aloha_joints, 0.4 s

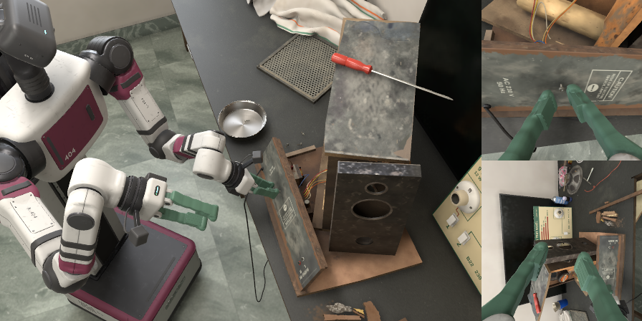R joints 75 38 90 -131 100 -75, 581 -142 480, 80 34 -50, -50 -11 -86, 38. L joints 25 -6 108 148 93 53, 545 175 95, 60 39 -70, 74 -60 30, 16. Torso joints 697. Camera 933 -522 1349, -33 48 -81, 88 46 -8
[0.437, -0.110, 1.879, 2.575, 1.616, 0.921, 0.16, 1.318, 0.663, 1.568, -2.283, 1.738, -1.312, 0.38, 0.697]

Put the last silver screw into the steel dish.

[0.434, -0.105, 1.856, 2.584, 1.592, 0.936, 0.16, 1.317, 0.663, 1.568, -2.283, 1.737, -1.313, 0.38, 0.697]
